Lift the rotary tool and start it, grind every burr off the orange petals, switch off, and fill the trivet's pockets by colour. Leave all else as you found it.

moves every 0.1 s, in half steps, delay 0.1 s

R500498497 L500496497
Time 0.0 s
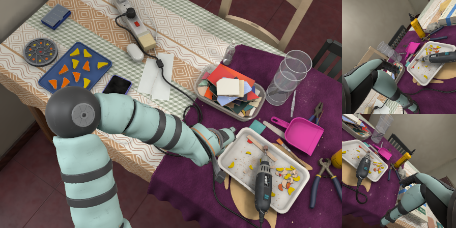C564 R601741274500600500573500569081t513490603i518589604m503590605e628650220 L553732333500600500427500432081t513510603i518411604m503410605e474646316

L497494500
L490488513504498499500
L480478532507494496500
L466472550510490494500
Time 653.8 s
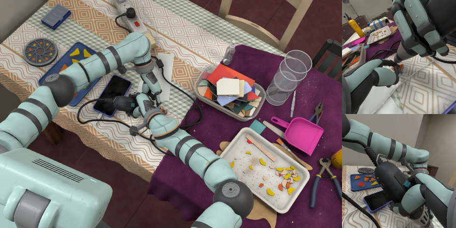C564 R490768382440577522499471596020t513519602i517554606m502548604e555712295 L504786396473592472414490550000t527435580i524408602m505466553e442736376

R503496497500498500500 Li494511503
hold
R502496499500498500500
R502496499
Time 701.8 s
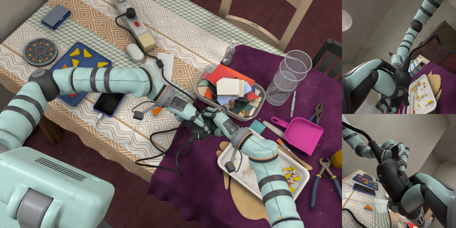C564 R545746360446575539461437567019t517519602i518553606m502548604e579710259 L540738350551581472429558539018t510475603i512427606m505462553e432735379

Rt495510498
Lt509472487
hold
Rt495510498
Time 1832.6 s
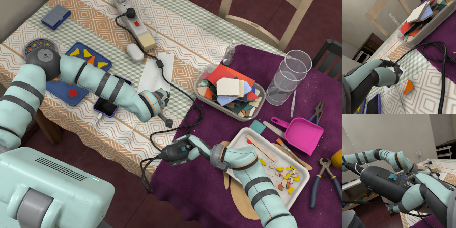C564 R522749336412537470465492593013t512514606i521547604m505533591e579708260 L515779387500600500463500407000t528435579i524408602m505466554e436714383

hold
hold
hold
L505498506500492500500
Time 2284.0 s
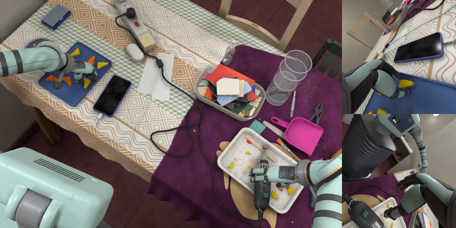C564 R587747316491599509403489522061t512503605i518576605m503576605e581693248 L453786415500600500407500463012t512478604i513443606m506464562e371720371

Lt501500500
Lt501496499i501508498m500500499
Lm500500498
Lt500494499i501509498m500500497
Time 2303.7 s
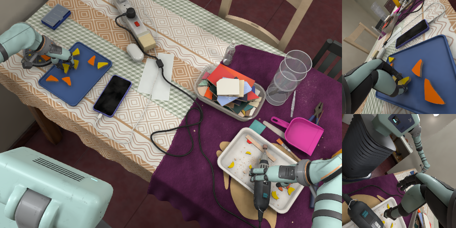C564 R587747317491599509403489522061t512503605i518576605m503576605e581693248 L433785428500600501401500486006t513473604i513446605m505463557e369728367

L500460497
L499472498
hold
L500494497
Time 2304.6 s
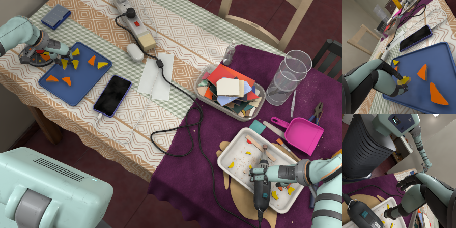C564 R586748317490599509403489521061t512503605i518576605m503576605e577693250 L432778428500600501401500486006t513473604i513446605m505463557e364724370

B496544500
B496542500
B497530500
B499513500
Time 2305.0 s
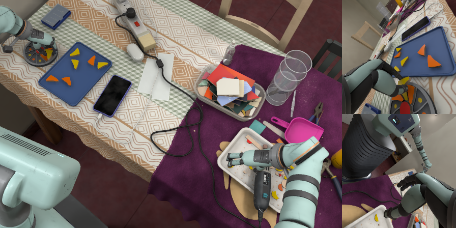C564 R570747328491599508403490521061t512503605i518576605m503576605e565693258 L416780439501600500401501486006t513473604i513446605m505463557e352725378

hold
hold
hold
hold
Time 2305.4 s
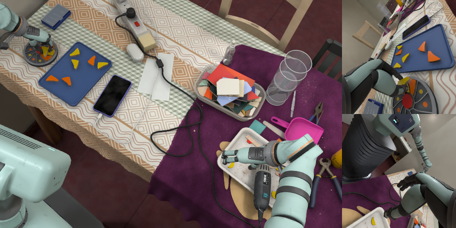C564 R569748328491599509403489522061t512503605i518576605m503576605e562694260 L415778440500600501401500486006t513473604i513446605m505463557e349724380

hold
hold
hold
hold
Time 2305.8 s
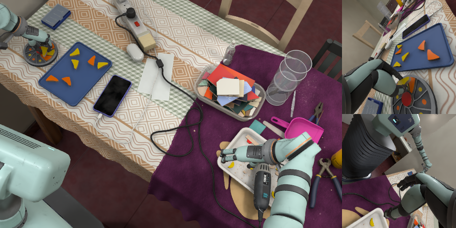C564 R568747330491599509403490521061t512503605i518576605m503576605e562693260 L414779440500600501401501486006t513473604i513446605m505463557e349725380

L498496507503506495500
L494496524504514489500
L491496539507522484500
L490496547510528478500
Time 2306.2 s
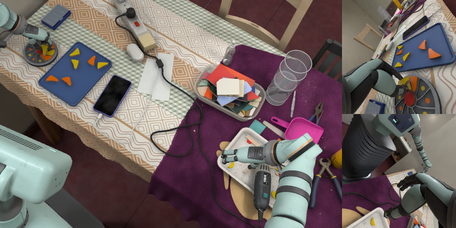C564 R568747329491599509403489522061t512503605i518576605m503576605e562693260 L414779443504600502400505491006t513473604i513446605m505463557e351727381

L492498541509526479500
L496498527507518486500
L498496513505508493500
L498494501502502499500
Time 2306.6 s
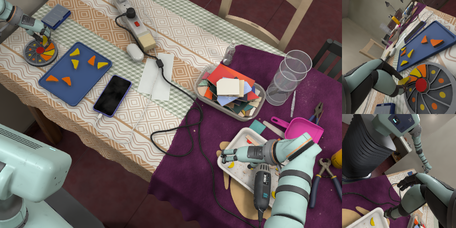C564 R568747329491599509403489522061t512503605i518576605m503576605e562693260 L413779452520598506403520510006t513473604i513446605m505463557e362734385

hold
hold
L499502498
L499508498502500499500
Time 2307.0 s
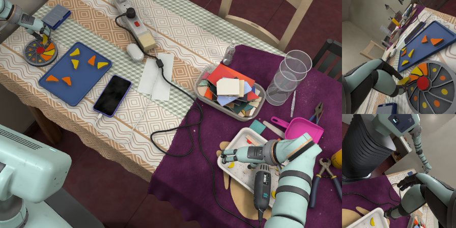C564 R568747329491599509403489522061t512503605i518576605m503576605e562693260 L413779453520598506403520511006t513473604i513446605m505463557e363734386

L500512497500500497500
L500514497
L500510497
L500504497
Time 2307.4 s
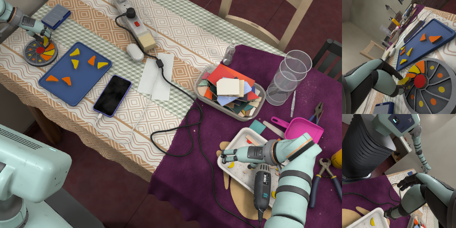C564 R568747329491599509403489522061t512503605i518576605m503576605e562693260 L413782453522597506403521511006t513473604i513446605m505463557e364736386

L500500497
hold
hold
L497498497502498499500
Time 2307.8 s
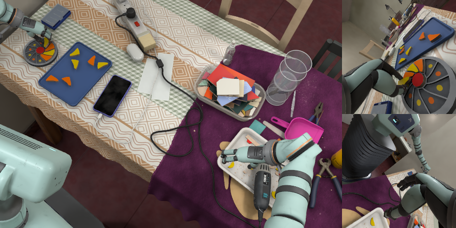C564 R568747329491599509403489522061t512503605i518576605m503576605e562693260 L413783453522597506403521511006t513473604i513446605m505463557e364736386

hold
L497500497
L499500498
hold
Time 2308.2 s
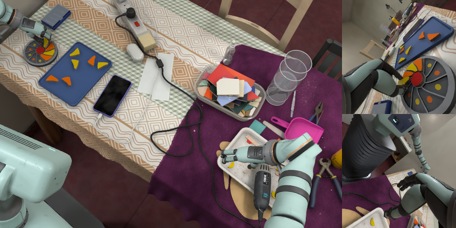C564 R568747329491599509403489522061t512503605i518576605m503576605e562693260 L412784453522597506403521510006t513473604i513446605m505463557e364737385

L500498497
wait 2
Lt501498500i500502500
Lt500501500i500501500
Li500499500
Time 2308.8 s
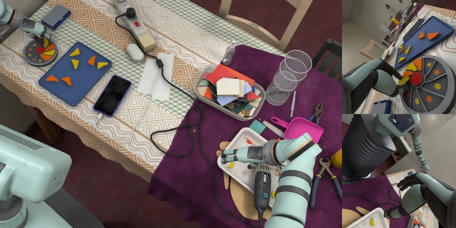C564 R568747329491599509403489522061t512503605i518576605m503576605e562693260 L413784453522597506403521510007t513474604i513446606m505463557e364737385

Lt500502500i500498500
Li500497500
hold
hold
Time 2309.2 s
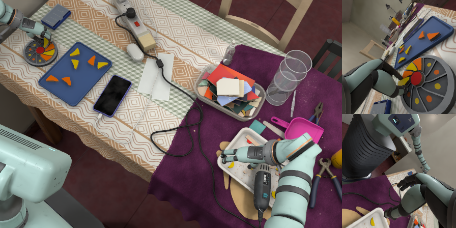C564 R568747329491599509403489522061t512503605i518576605m503576605e562693260 L412784453522597506403521510009t513475604i513445605m505463557e364737385

Li500498500
hold
hold
Lt500501500i500501500m500500501
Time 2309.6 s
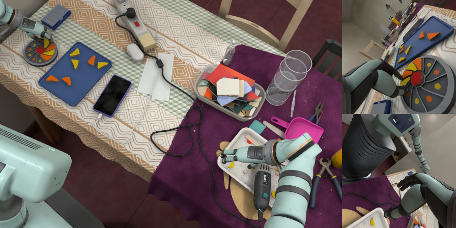C564 R568747329491599509403489522061t512503605i518576605m503576605e562693260 L413784453522597506403521510010t513476604i513443605m505463557e364737385

Lt500502500m500501503
hold
hold
L500484497m500500502
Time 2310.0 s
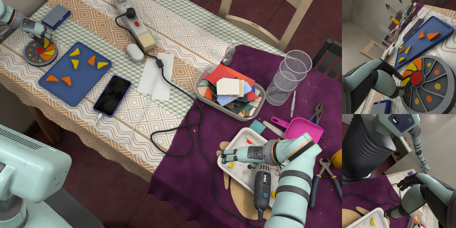C564 R568747329491599509403489522061t512503605i518576605m503576605e562693260 L413784453522597506403521510011t513477604i513443605m505464560e364737385

L500472497
L499460496i499500500
L499456496
L500470497m500500501
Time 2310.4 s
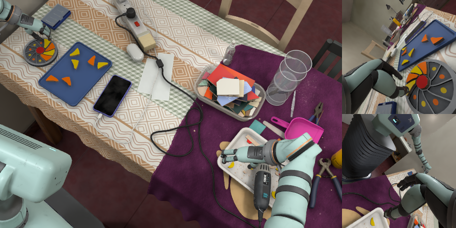C564 R568747329491599509403489522061t512503605i518576605m503576605e562693260 L412778453522597507403521510011t513477604i513443605m505464561e362735385

hold
L499496498499500498500
hold
hold
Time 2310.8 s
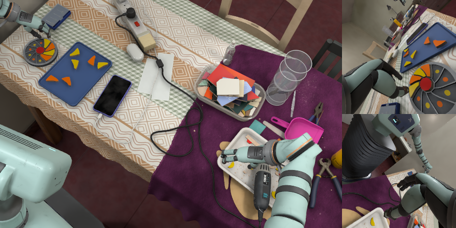C564 R568747329491599509403489522061t512503605i518576605m503576605e562693260 L412776453523597506403522510011t513477604i513443605m505464562e362733385

L509498482500492503500
L520498465497482505500
L537498442494468508500
L552500422492456512500e436458468
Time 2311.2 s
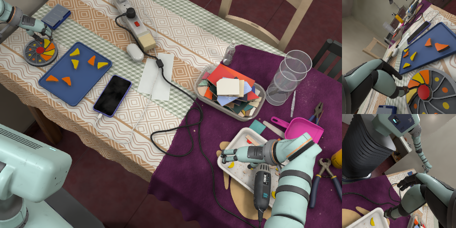C564 R568747329491599509403489522061t512503605i518576605m503576605e562693260 L417776446517598506402518496011t513477604i513443605m505464562e353732381

L561500409490450513500
L565502403490448513500
L563502404489450512500
L558502411491454511500
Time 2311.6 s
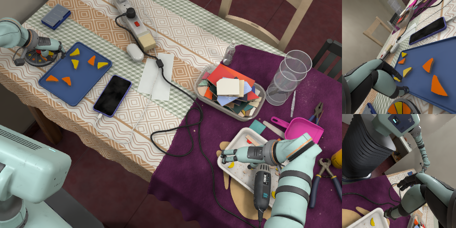C564 R568747329491599509403489522061t512503605i518576605m503576605e562693260 L428778429505600504407506463011t513478604i513443605m505464562e346719378

L544500434494464508500
L526496460497476503500
L512496480497488500500
hold
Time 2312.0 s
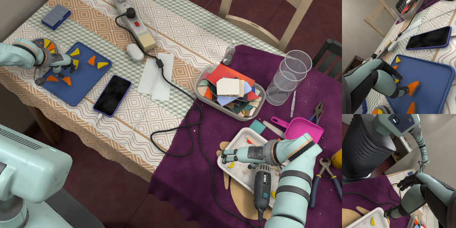C564 R568747329491599509403489521061t512503605i518576605m503576605e562693260 L436778416500600501419500442011t513478604i513443605m505464562e348716380

hold
hold
hold
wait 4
L497510497
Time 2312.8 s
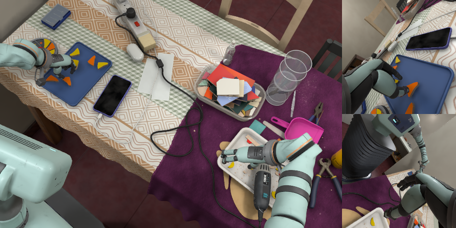C564 R568747329491599509403489522061t512503605i518576605m503576605e562693260 L437778416500600500419500442011t513478604i513443605m505464562e349717381

L496522495
L496528495
L498528494
L497520497
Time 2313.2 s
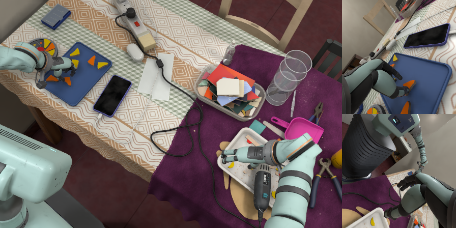C564 R568747329491599509403489522061t512503605i518576605m503576605e562693260 L436784416500600500419500442011t513478604i513443605m505464562e349721380

L499510498
L499504498
hold
hold
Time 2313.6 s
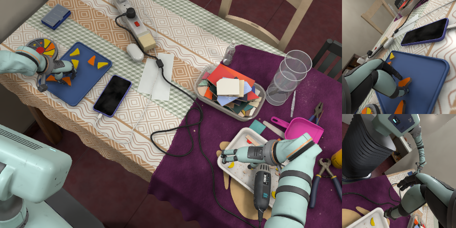C564 R568747329491599509403489522061t512503605i518576605m503576605e562693260 L436786416500600500419500442011t513478604i513443605m505464562e349723380

Lt500497500i500503500
Lt500495500i500505500
Li501506500
Lt500496500i501507500
Lt500499500i501504499
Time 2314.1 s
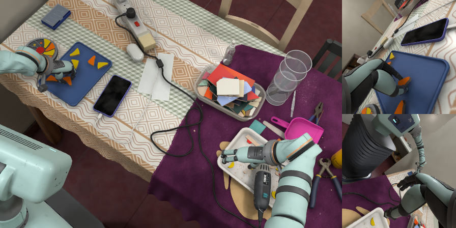C564 R568747329491599509403489522061t512503605i518576605m503576605e562693260 L436786416500600500419500442007t513474605i513446606m505464562e349723380

Lt500495499i501506498m500500499
Lt500495498m500500497
Lt500494498i500506498
Li500506499m500500497
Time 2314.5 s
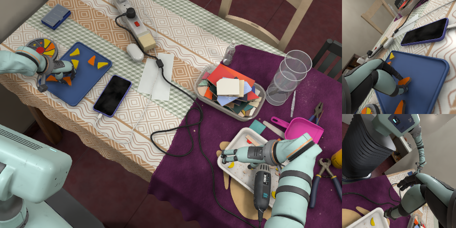C564 R568747329491599509403489522061t512503605i518576605m503576605e562693260 L436786415500600500419500442006t513474604i513447606m505464560e349723380

hold
hold
hold
hold
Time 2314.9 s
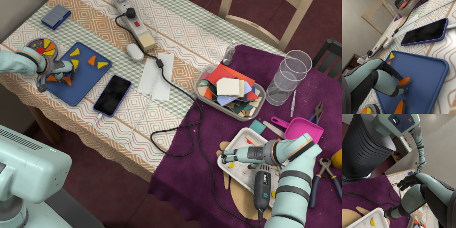C564 R568747329491599509403489522061t512503605i518576605m503576605e562693260 L436786415500600500419500442006t513474604i513448606m505464558e349723380

hold
L499488498
L499476498
L499464498
L500458497
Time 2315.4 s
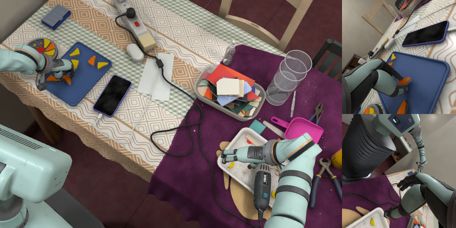C564 R568747329491599509403489522061t512503605i518576605m503576605e562693260 L436782416500600500419500442006t513474604i513447606m505464558e348719380

L500470497
hold
hold
hold
L488496513502500499500
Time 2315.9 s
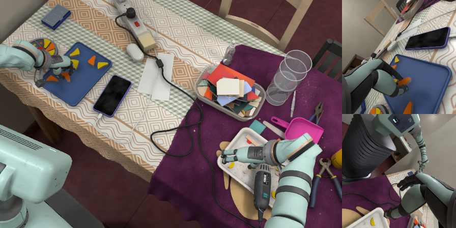C564 R568747329491599509403489522061t512503605i518576605m503576605e562693260 L436779415500600500419500442006t513474604i513447606m505464558e348717380

L475496529505502496500
L458496549507504496500
L445494568510504494500
L438494576511504491500
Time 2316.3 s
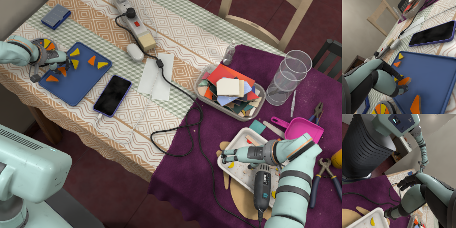C564 R568747329491599509403489522061t512503605i518576605m503576605e562693260 L431779422502600503418503443006t513474604i513447606m505464558e346713379

L437496580512506492500
L437496580512506492500e491524492
L437496577512506492500
L442500570510506494500t502495499m500499499
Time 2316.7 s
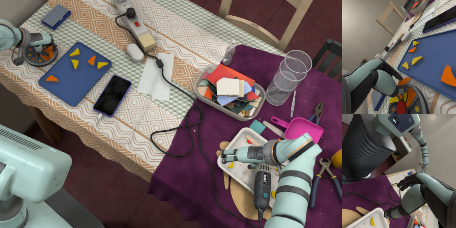C564 R568748329491599509403489522061t512503605i518576605m503576605e562694260 L416778442510599511416514447006t513474604i513447606m505464558e344715377

L453502559509504495500t502494499i501506498
L470514533506502498500t501494499
L488520513504502499500m500500499
L497516503
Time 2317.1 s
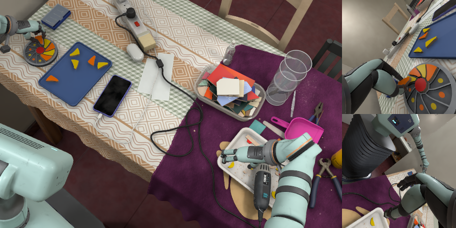C564 R568747329491599509403489522061t512503605i518576605m503576605e562694260 L408781454514598516415520450006t514474605i513448606m505463557e345726376

L500508497
hold
hold
hold
